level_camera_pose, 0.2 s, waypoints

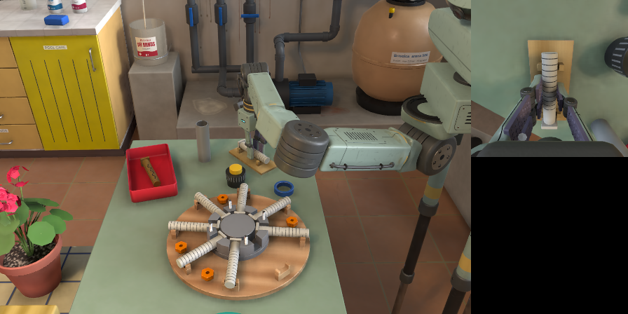R 39 742 1120, 0 100 0, -78 0 -62, 20. Base. Camera 775, -1 56 83, 100 2 0
R510686530500600500422500438020 B500500500

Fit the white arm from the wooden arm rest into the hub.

R510683530500600500422500438012
